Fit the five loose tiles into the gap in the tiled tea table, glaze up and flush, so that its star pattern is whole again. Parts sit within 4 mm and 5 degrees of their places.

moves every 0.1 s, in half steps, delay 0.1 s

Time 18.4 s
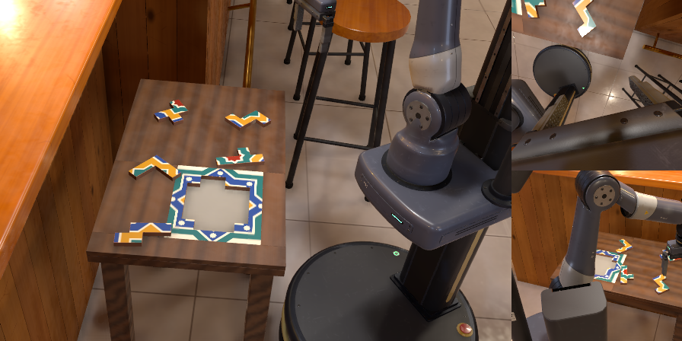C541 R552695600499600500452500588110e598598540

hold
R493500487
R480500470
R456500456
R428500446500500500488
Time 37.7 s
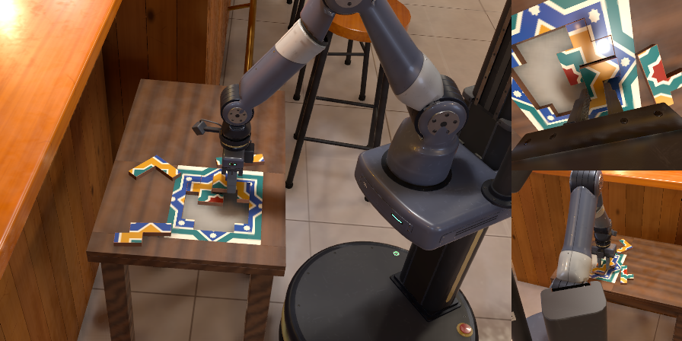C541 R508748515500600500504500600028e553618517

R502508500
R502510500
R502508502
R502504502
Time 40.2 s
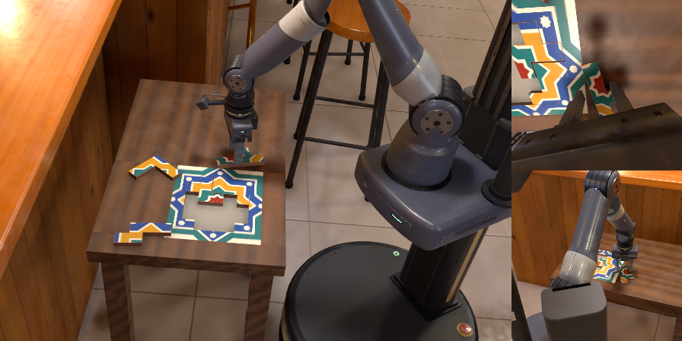C541 R509745539500600499480501598047e556616531

hold
R500512500
R498522500500500502500
R498520500
R500512500
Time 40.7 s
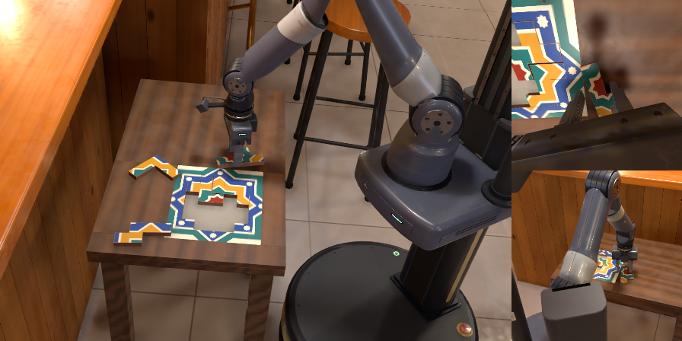C541 R509747539499600499480501598047e554618531

hold
hold
R500498500500500500460
R500500500500500500460
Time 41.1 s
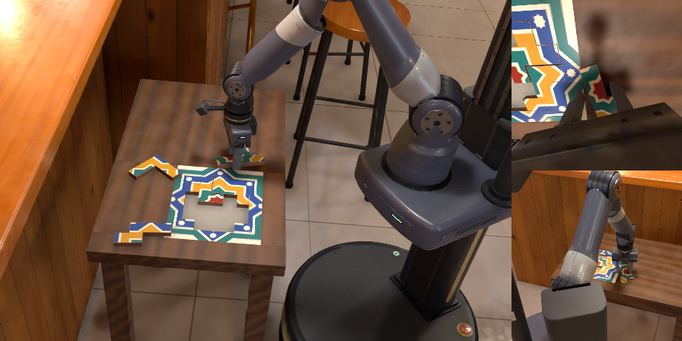C541 R509749539499600499480501598047e553619531

R502500498500500500460
R502498498500500500467
R500498500
hold
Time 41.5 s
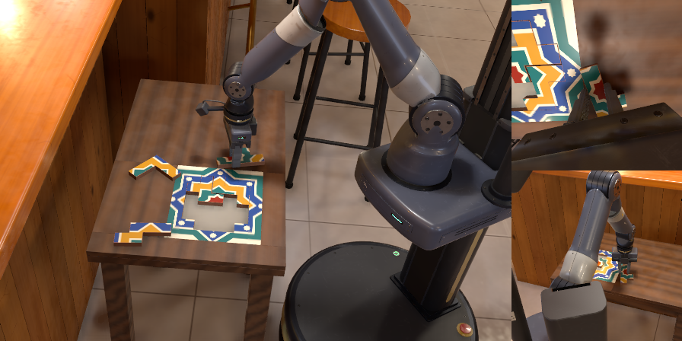C541 R509749539499600499480501598028e553619531

R502496500
R502482500
R502466500
R502454500
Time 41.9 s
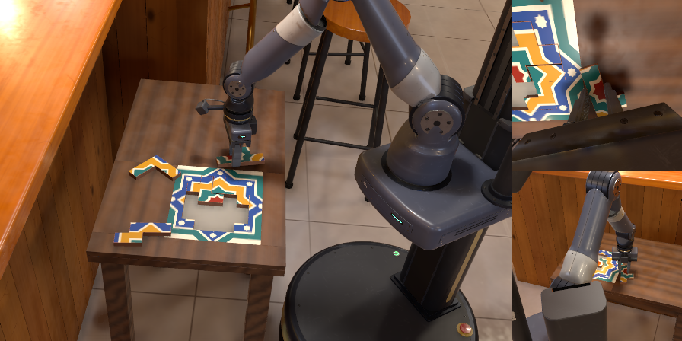C541 R509747539499600499480501598028e554618531

R500452500
R500468500
hold
hold
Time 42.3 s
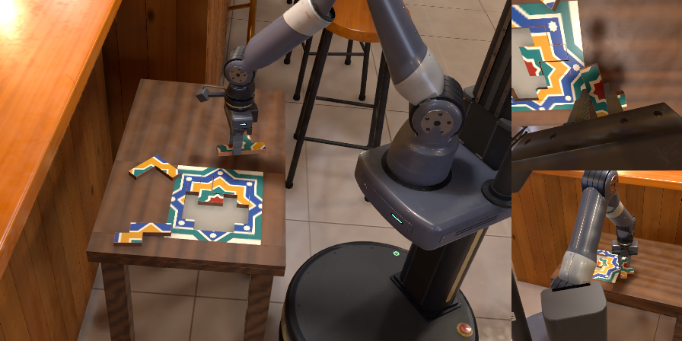C541 R509739539499600499480501598028e560613530

hold
hold
R497496484502502500500
R491496463500504500500
R485496439500508500500
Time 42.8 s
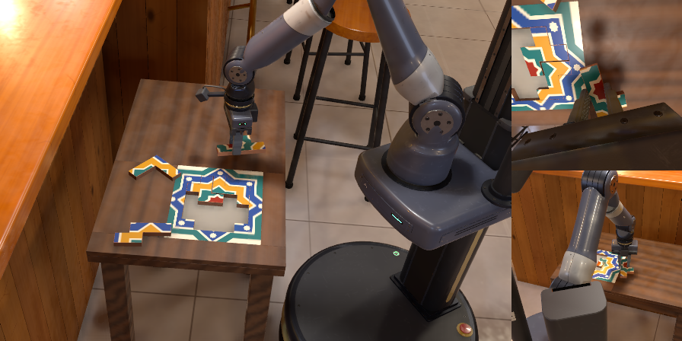C541 R508739538499600500480500598028e560613529

R483498420500514500500
R480498406500518500500
R477500400498520500500
R476506404498520500500
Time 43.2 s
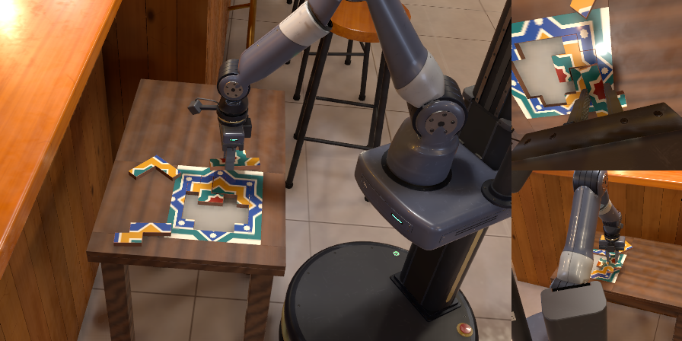C541 R505738521499600500490500599028e558614521

R481514416498518500500
R487524437498512500500
R492530457498506502500
R494532475
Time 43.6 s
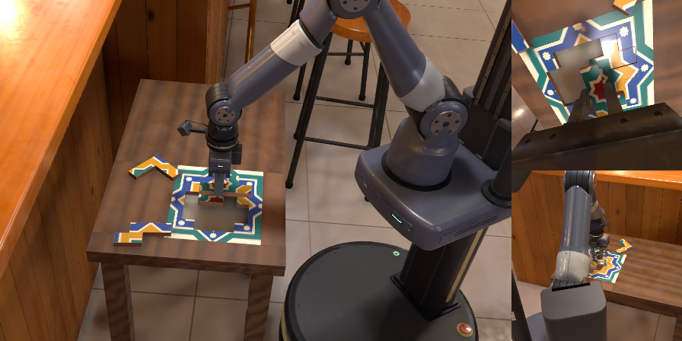C541 R500741503500600499502501600028e553618511

R499524492500502500500
R500514498
hold
hold
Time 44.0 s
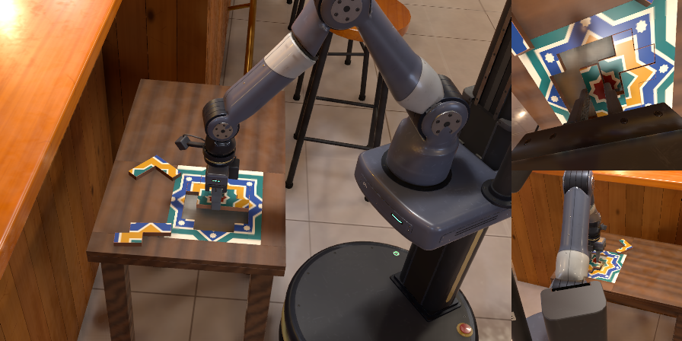C541 R499747500500600499504501600028e550622509

hold
R502500502498498500500
R502504502
R502508502
R502508500
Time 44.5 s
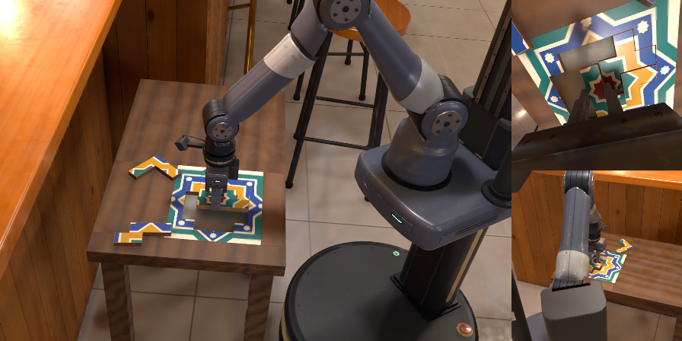C541 R499748500500600498503502600028e550622509

R504508502
R504508502
hold
hold
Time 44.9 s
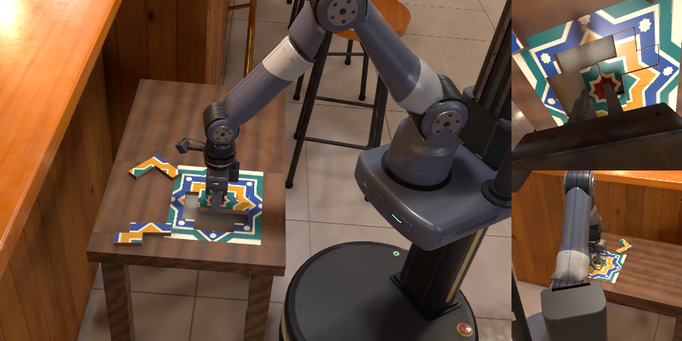C541 R500750500500600498503502600028e549623509

hold
R502498500498500502515
R502498500498500502508
R502498502500500500500
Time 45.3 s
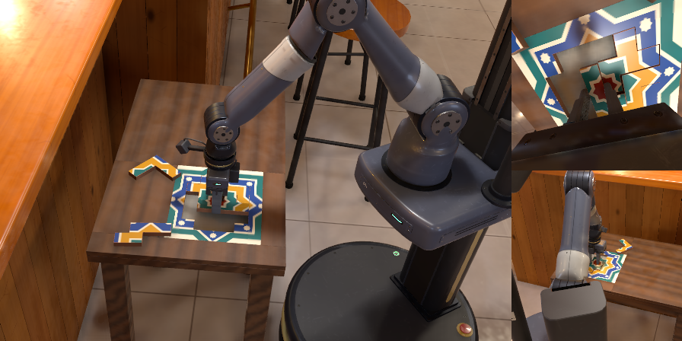C541 R500750500499600497503503600033e549623509

hold
R500490500
R500472500
R489454511500506500500
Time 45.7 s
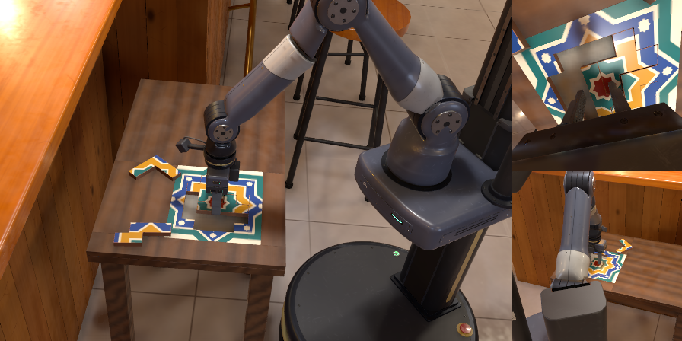C541 R500749500499600498503502600037e549622509

R472444528500518500504
R452450546500532500511
R439468559502542498500
R428484566502548498500
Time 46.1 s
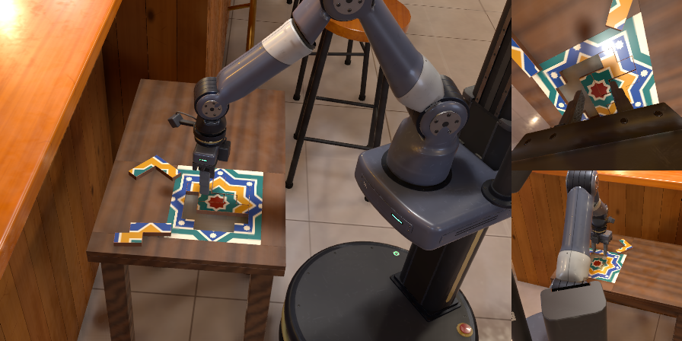C541 R492738507499600498521502598047e552619513

R426496568500550500500
R428502566502550500500
R435506561502544500500
R443514551502534500500
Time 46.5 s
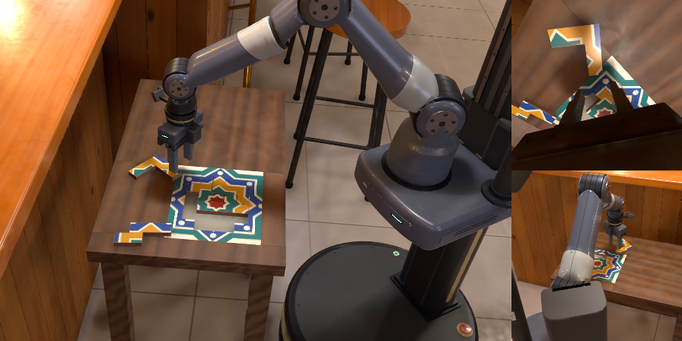C541 R476737521500600499555501584047e544627520

R456522542500524502500
R472528528500514502500
R487528515
R496520504
